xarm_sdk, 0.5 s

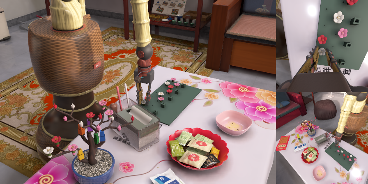R 474 16 37, -1 0 -100, 99 12 -1, 26. Base. Camera 1082 -1112 855, -42 75 -51, 87 49 -1
arm.set_servo_cartesian([474.3, 16.4, 36.8, -179.3, 0.0, 97.0])
arm.set_gripper_position(170)
base.move(0.0, 0.0, 0.0)

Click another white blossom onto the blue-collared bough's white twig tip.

arm.set_servo_cartesian([476.6, 9.9, 111.2, -179.3, 0.0, 97.1])
arm.set_gripper_position(145)
base.move(-0.1, 0.1, 0.0)
